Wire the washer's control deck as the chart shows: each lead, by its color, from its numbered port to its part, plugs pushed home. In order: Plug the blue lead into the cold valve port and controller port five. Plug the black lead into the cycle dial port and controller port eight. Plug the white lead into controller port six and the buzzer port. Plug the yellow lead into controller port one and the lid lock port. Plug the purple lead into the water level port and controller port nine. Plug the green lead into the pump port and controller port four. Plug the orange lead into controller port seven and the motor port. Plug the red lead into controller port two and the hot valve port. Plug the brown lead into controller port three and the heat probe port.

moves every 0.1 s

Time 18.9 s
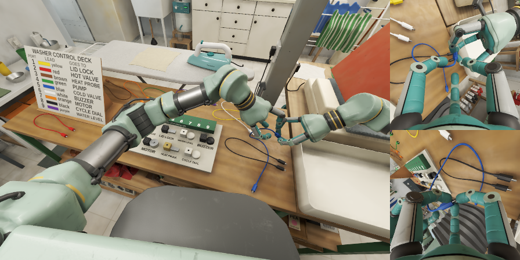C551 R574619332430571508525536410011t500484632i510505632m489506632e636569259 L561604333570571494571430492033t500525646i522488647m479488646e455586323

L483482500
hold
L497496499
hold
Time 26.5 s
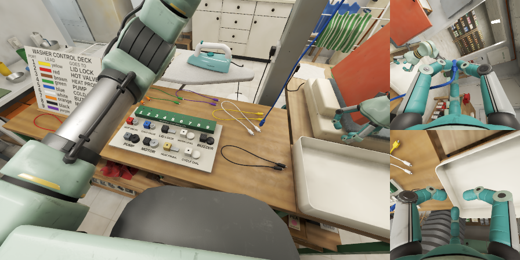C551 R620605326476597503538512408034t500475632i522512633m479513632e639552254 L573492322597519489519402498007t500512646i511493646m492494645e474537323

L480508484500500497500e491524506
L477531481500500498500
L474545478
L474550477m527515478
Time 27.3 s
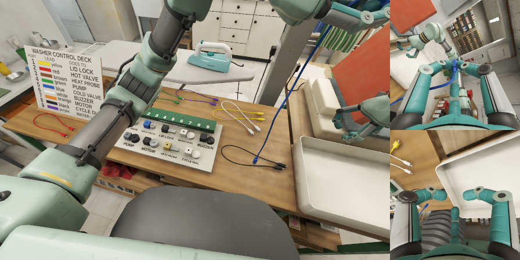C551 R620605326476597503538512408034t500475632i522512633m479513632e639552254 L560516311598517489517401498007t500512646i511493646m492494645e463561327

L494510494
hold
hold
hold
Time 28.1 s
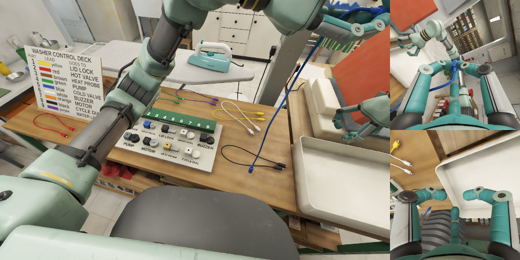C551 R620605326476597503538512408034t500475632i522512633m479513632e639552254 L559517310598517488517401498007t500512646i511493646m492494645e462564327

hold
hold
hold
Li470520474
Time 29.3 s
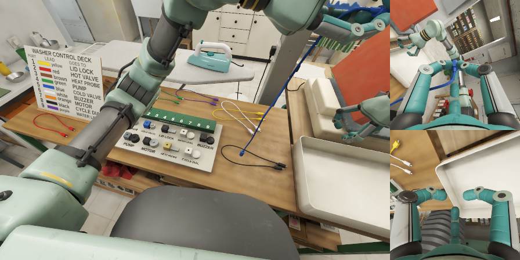C551 R620605326476597503538512408034t500475632i522512633m479513632e639552254 L559517310598517488517401498007t500512646i511493646m492494645e462564327

hold
hold
hold
hold
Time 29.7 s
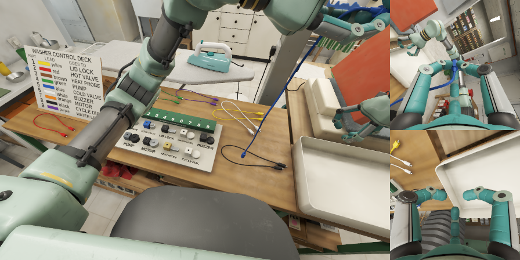C551 R620605326476597503538512408034t500475632i522512633m479513632e639552254 L559517310598517488517401498007t500512646i511493646m492494645e462564327

hold
Lm526515479
hold
hold
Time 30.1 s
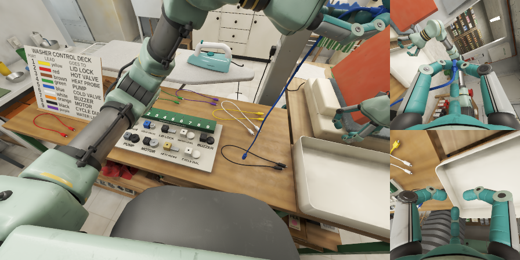C551 R620605326476597503538512408034t500475632i522512633m479513632e639552254 L559517310598517488517401498007t500512646i511493646m492494645e462564327

hold
hold
hold
hold
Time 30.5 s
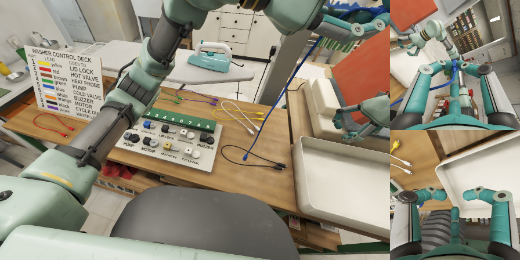C551 R620605326476597503538512408034t500475632i522512633m479513632e639552254 L559517310598517488517401498007t500512646i511493646m492494645e462564327

hold
hold
hold
hold
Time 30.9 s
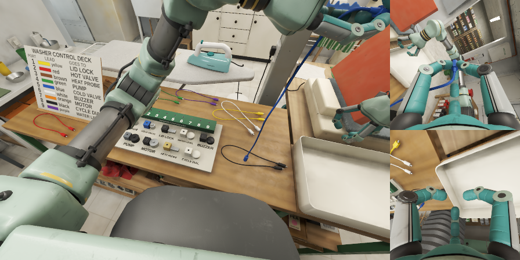C551 R620605326476597503538512408034t500475632i522512633m479513632e639552254 L559517310598517488517401498007t500512646i511493646m492494645e462564327

hold
hold
hold
hold
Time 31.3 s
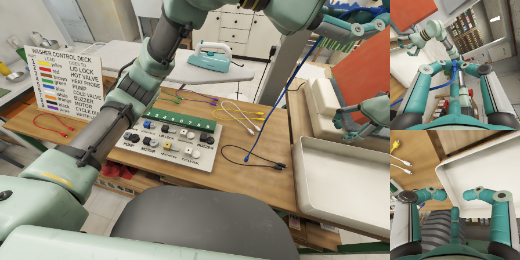C551 R620605326476597503538512408034t500475632i522512633m479513632e639552254 L559517310598517488517401498007t500512646i511493646m492494645e462564327

hold
hold
hold
hold
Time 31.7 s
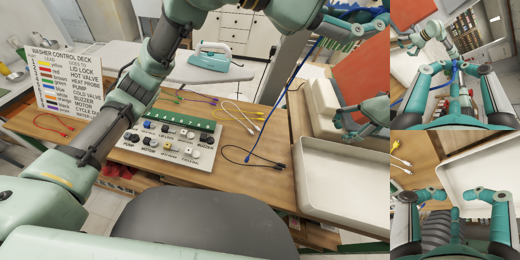C551 R620605326476597503538512408034t500475632i522512633m479513632e639552254 L559517310598517488517401498007t500512646i511493646m492494645e462564327

hold
hold
hold
hold
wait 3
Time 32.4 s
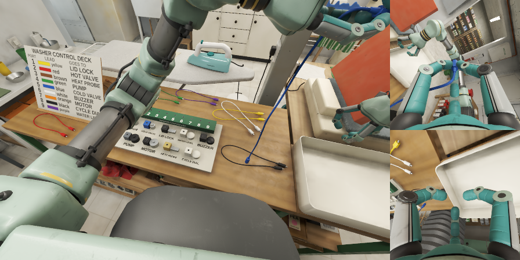C551 R620605326476597503538512408034t500475632i522512633m479513632e639552254 L559517310598517488517401498007t500512646i511493646m492494645e462564327

hold
hold
hold
Li469520473m525515480
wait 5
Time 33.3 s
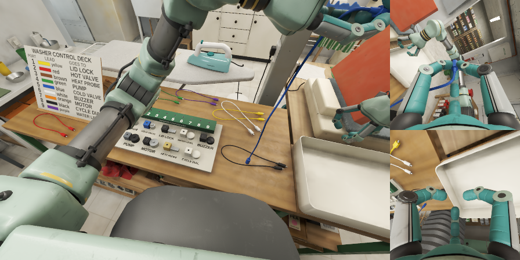C551 R620605326476597503538512408034t500475632i522512633m479513632e639552254 L559517310598517488517401498007t500512646i511493646m492494645e462564327

R498499499499500495500 L500499495
R497499499499500491500 L501499490
R497498499498500487500 L503499482
R497498499498500487500 L505499478
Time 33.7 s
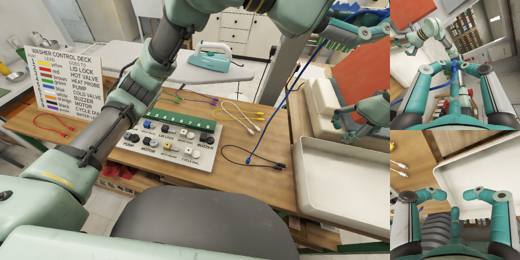C551 R620605326486599502539507408034t500475632i522512633m479513632e639551255 L560517307598517488517401498007t500512646i511493646m492494645e462563327

R498498499499500490500 L505498478e513500497
R498498499 L504499482
L502499488
hold
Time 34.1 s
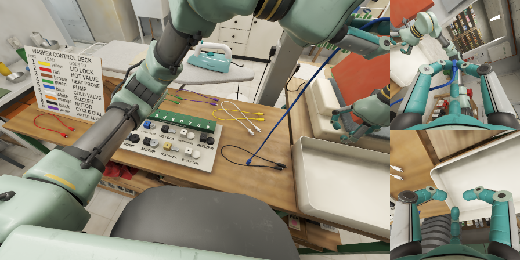C551 R620605326493600501539504408034t500475632i522512633m479513632e638550256 L562518301598517489517401498007t500512646i511493646m492494645e466563327

hold
hold
hold
L498498499
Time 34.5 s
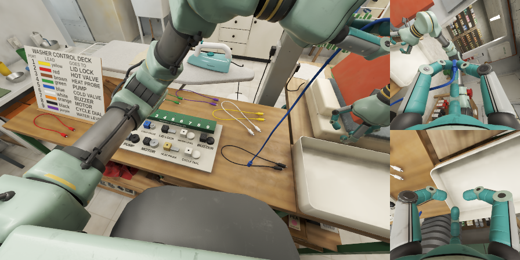C551 R620605326493600501540504408034t500475632i522512633m479513632e638550256 L562518301598517488517401498007t500512646i511493646m492494645e466563326

hold
hold
hold
hold
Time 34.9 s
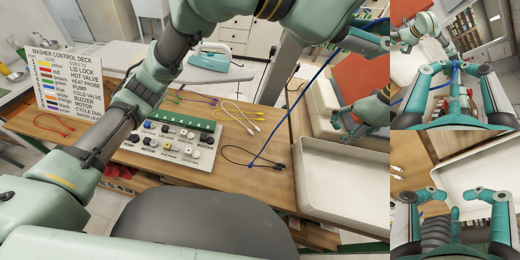C551 R620605326493600501540504408034t500475632i522512633m479513632e638550256 L562518301598517488517401498007t500512646i511493646m492494645e466563326

hold
hold
hold
hold
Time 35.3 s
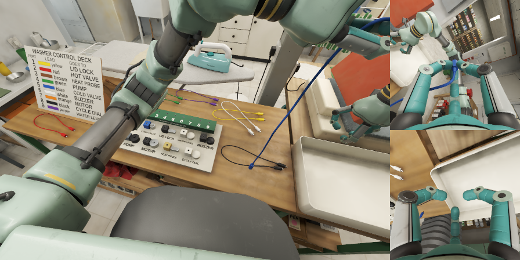C551 R620605326493600501540504408034t500475632i522512633m479513632e638550256 L561518301598517489517401498007t500512646i511493646m492494645e466563326

hold
hold
hold
hold
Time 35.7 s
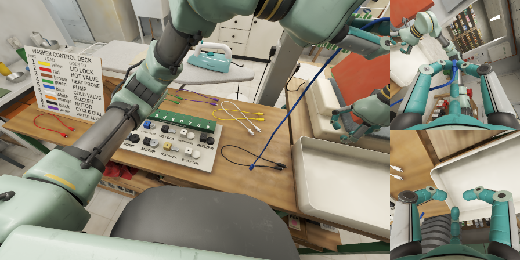C551 R620605326493600501540504408034t500475632i522512633m479513632e638550256 L561518301598517489517401498007t500512646i511493646m492494645e466563326

hold
hold
hold
hold
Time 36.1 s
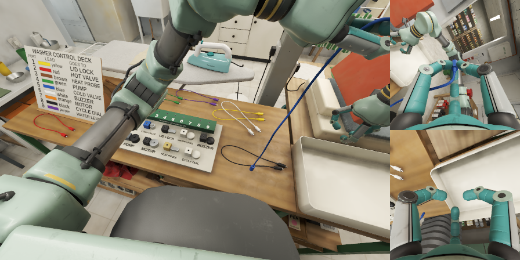C551 R620605326493600501540504408034t500475632i522512633m479513632e638550256 L561518301598517489517401498007t500512646i511493646m492494645e466563326

hold
hold
hold
hold
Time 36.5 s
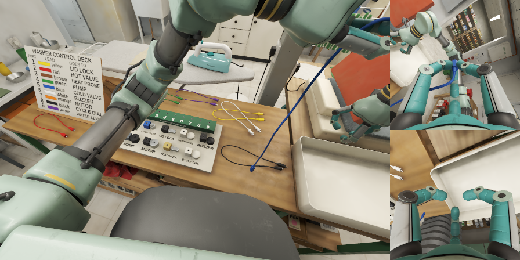C551 R620605326493600501540504408034t500475632i522512633m479513632e638550256 L562518301598517488517401498007t500512646i511493646m492494645e466563326

hold
hold
hold
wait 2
L499506499500500501500
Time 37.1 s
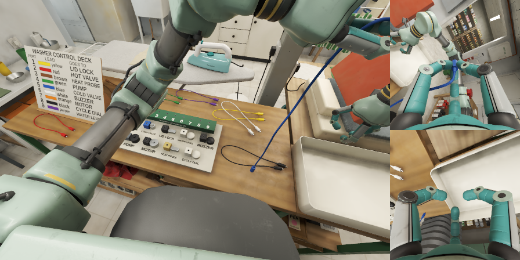C551 R620605326493600501540504408034t500475632i522512633m479513632e638550256 L562518301598517488517401498007t500512646i511493646m492494645e466563326

L499514499500500503500
L499529499501500505500t499475484i469521472m525514481
L498540499501500507500
L498550498501500509500
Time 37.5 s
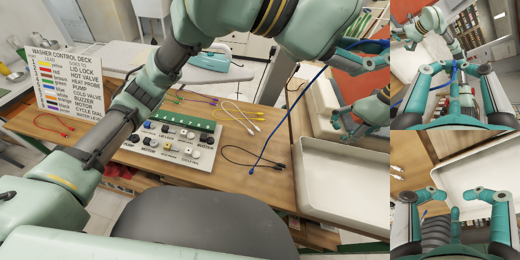C551 R620605326493600501540504408034t500475632i522512633m479513632e638550256 L562526301597522489522402497007t500512646i511493646m492494645e464567326

L497554499501500510500
L493555503502500510500
L486555508502500510500
L475553516501500511500e467526498
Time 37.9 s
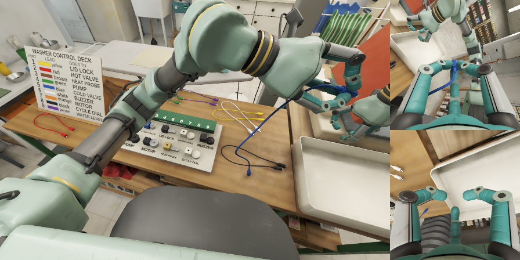C551 R620605326493600501540504408034t500475632i522512633m479513632e638550256 L560545302594533489532405496007t500512646i511493646m492494645e458575326

L465551523501500511500
L457549530501500512500
R497499499499502499500 L453548532502500512500
R489500497499510499500 L451547533502500512500
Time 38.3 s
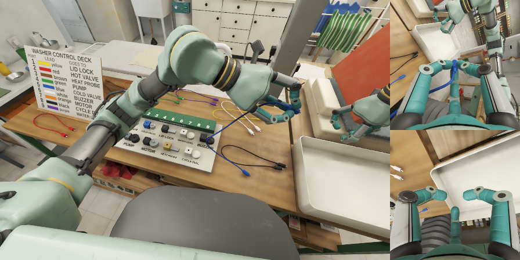C551 R620605326493600501539504408034t500475632i522512633m479513632e638550256 L547563312589545490545411495007t500512646i511493646m492494645e443582325

R480503495498520499500 L451547533502500511500
R466506492498535500500 L452547533501500511500
R456508490497546499500 L453547533501500511500
R448509488497554499500 L454546532501500511500
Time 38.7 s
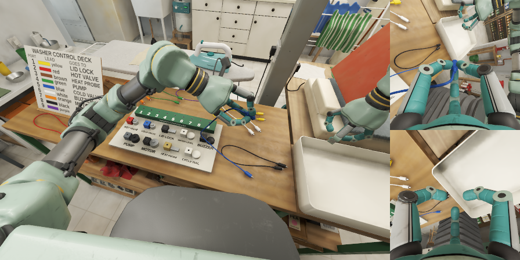C551 R611607324494600501507501400034t500475632i522512633m479513632e638552257 L531579323582556491556417494007t500512646i511493646m492494645e425585321

R445510488497558499500 L454546532501500511500
R444510487497560499500 L456544531501500511500
R444511487497560499500 L457542529501500511500e473502489
R443510487497561499500 L464535525501500509500e480501491
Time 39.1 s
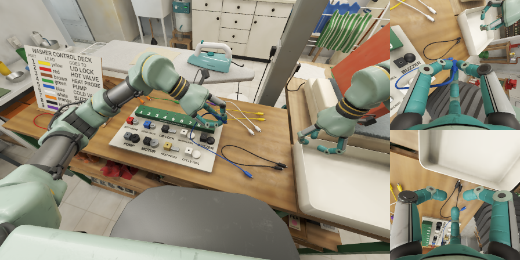C551 R593611320496600501443499418034t500475632i522512633m479513632e636557263 L517595334575566491565425493007t500512646i511493646m492494645e413586317

R442511487497562499500 L472527519501500507500
R441511487498563499500 L483516511
R441512486498564499500 L491508505
R442512486499563499500 L496502501501500501500
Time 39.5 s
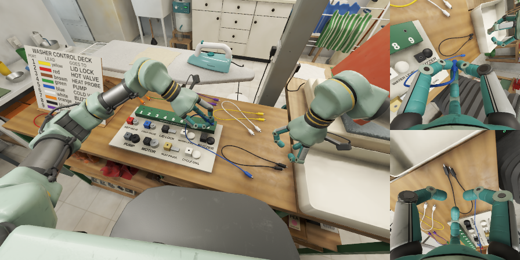C551 R574615316498600500403498476034t500475632i522512633m479513632e630566273 L509603339571570491570429492007t500512646i511493646m492494645e409586315

R443513487499562499500 L499499499
R450515489499554499500e465537531
R459518491499544499500
R473518493500529499500
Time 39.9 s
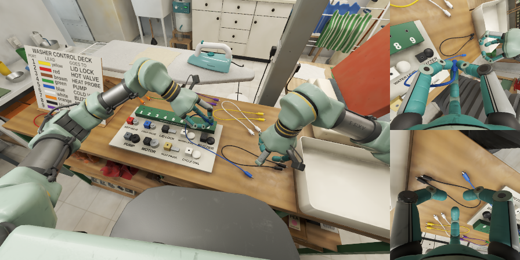C551 R557621313500600500408500539034t500475632i522512633m479513632e619577284 L509603339570571492570429492007t500512646i511493646m492494645e409586315

R486516495500516500500
R495510497
R499505498500502500500
hold
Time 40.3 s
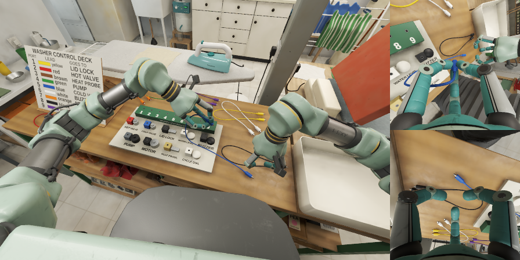C551 R553625312500600500415500552034t500475632i522512633m479513632e616582285 L509603339570571492570429492007t500512646i511493646m492494645e409586315

hold
hold
Lt499475483m524514482
hold
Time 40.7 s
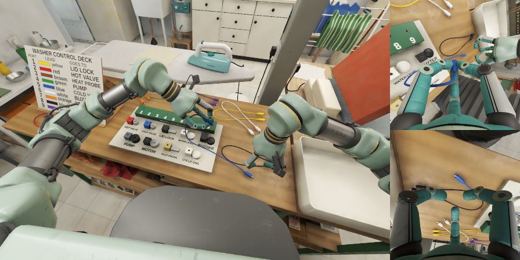C551 R553626312500600500415501552034t500475632i522512633m479513632e616582285 L509603339570571492570429492007t500511646i511493646m492494645e409586315

hold
hold
hold
R500499500 L500499499
R501499500
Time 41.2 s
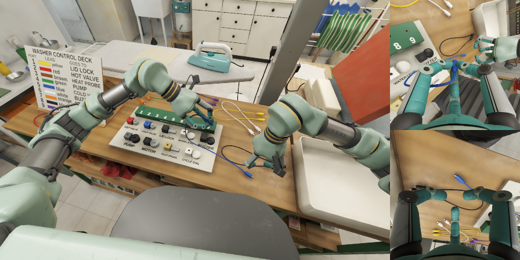C551 R553626312500600500415501552034t500475632i522512633m479513632e616582285 L509603339570571492570429492007t500511646i511493646m492494645e409586315

hold
hold
hold
hold
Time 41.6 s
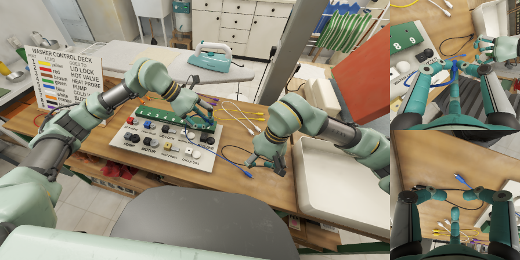C551 R553626312500600500415501552034t500475632i522512633m479513632e616582285 L509603339570571492570429492007t500511646i511493646m492494645e409586315

R499505496500503500500
R499513493500505500500
R498525489500510500500
R498534486501513500500t500502500i499500500
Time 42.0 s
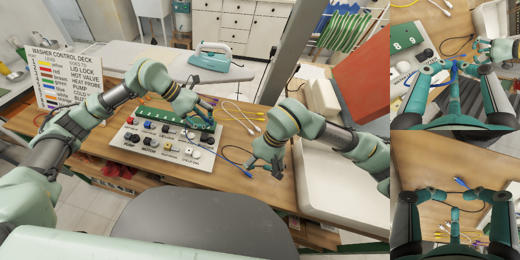C551 R553629310500600499417501556034t500475632i522512633m479513632e616585283 L509603339570571492570429492007t500511646i511493646m492494645e409586315

R498538486501513500500t500504499i497498498m503498498
R499537489501510500500t500503500i497499500m502498500
R499532493500506500500i498499499m502499499
R499526497t500501501i498499501m501499501 L500499499
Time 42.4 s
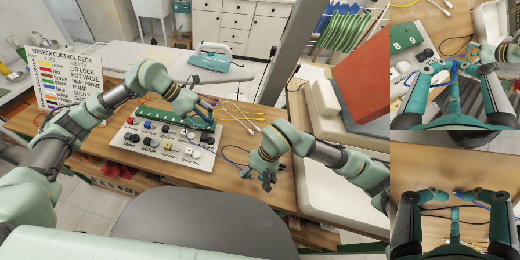C551 R553642307500600500425500566028t500478632i519511632m481511632e615594277 L509603339570571492570429492007t500511646i511493646m492494645e409586315

R499519498t500503501i497498501m503498501
R500513499t500504500i497498501m503498501
R500508499t500504500i496497500m504498500
Rt500504500i495497500m504498500 Lt499475484i468520471
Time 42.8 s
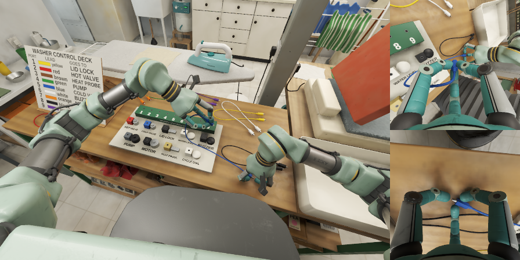C551 R553648307500600500426500567021t500482633i516509633m484509633e615598275 L510603339570571492570429492007t500511646i511493646m492494645e409586315

Rt500504500m504498500
Rt500504500i496498500m504498500
Rt500504500i500501500m500500499
Rt500500499i499500499m501500499
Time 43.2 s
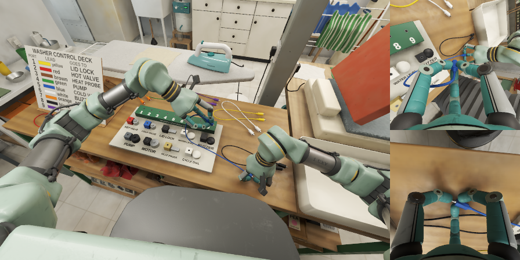C551 R553648307500600500426500567014t500486633i513507633m486508633e615598275 L510603339570571492570429492007t500511646i510493646m492494645e409586315

R500498499t500501498i496498497m504498497
R500495499t500503497i493496496m507496496
R499486499t500504497i492496495m508495495 L499498499
R498475500 L496497500499499501500
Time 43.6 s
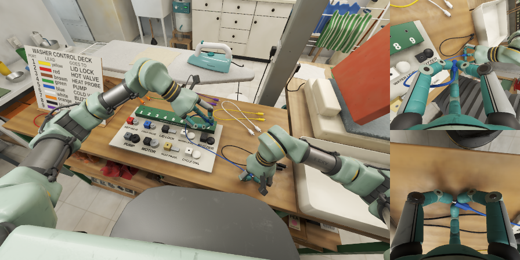C551 R553647307500600500426500567012t500487631i512506632m487507632e615597276 L510603339570571492570429492007t500511646i510493646m492494645e409586315

R494460503501499502500i493497496m507497496 L487493504498497504500
R487450508501497505500 L475488509497495509500
R477443516502493509500 L459482517495492515500
R468441522502490512500 L446479523493489520500
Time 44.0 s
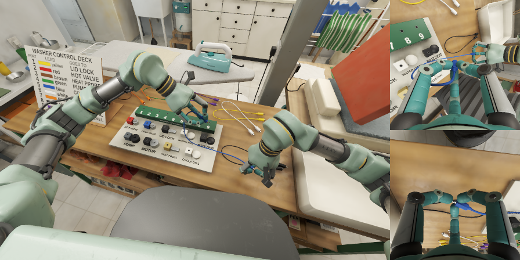C551 R549633309496600501424496565012t500487631i512506632m487507632e614591282 L503601342564576493576435497007t500511646i510493646m492494645e406580316

R461440527503488515500 L436480527493486523500
R458440529503487516500 L432484528493484525500
R456443531505486517500 L430490529494483525500
R454448532506486518500 L430497529495482526500
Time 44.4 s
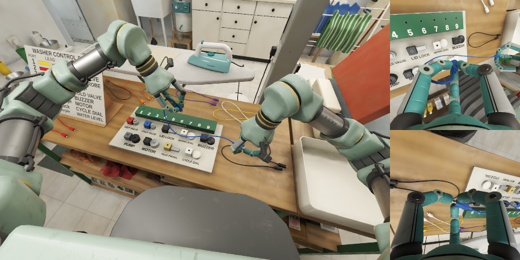C551 R535613319478598502417480553012t500487631i512506632m487507632e607585292 L480596352543590495590459516007t500511646i510493646m492494645e400563317

R451462534507486519500 L432506529497482525500
R447478536508485520500 L435515527498482525500
R444496540510484521500 L439525526499483523500
R441508542512484523500e474522505 L444533523500485521500e500500500
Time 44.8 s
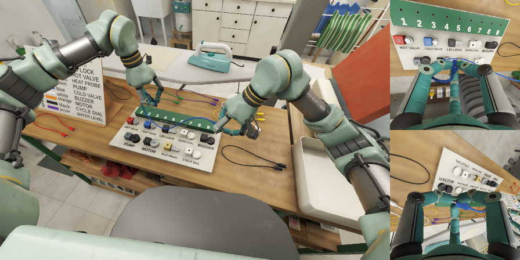C551 R517603331456590505417458535012t500487631i512506632m487507632e595586299 L457600362517599498592485537007t500511646i510493646m492494645e396554315

R442515542513485523500e456540501 L456537518501488516500
R445516539513487521500 L468537512501492512500
R455515531511490517500 L483535506501495507500
R468511523510493512500 L492532502t499475484i469521471
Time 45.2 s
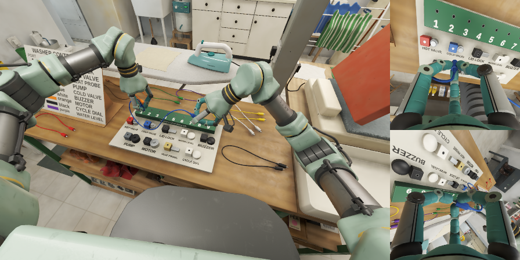C551 R498608345435576506426435514012t500487631i512506632m487507632e581598299 L444613367501600499588499547007t500511646i510493646m492494645e396557315

R482506512506496508500 L499526499
L502518499
L502509499
hold
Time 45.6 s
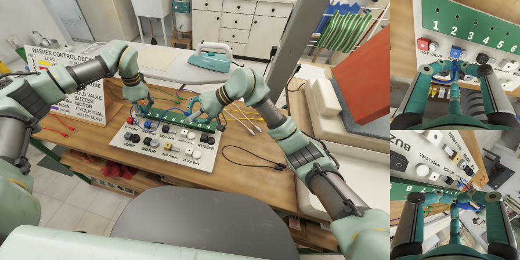C551 R493609348430571508430429508012t500487631i512506632m487507632e577601299 L443621367500600499588500548007t500511646i510493645m492494645e397562314

L501500499501500500500t499475484
Lt499475484
Lt499475484
Rt500503499i492497495m508498496 L501498498t499475484
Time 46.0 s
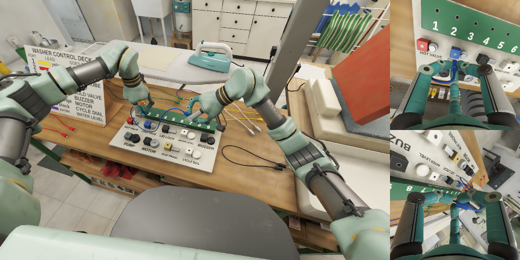C551 R493609348430571508430429508012t500487631i512506632m487507632e577601299 L443621367500600500588500548007t500511646i510493645m492494645e396562314

Lt499475484
Lt499475484
Lt499475484
Lt499475484
Lt499475484
Lt499475484
Lt499475484
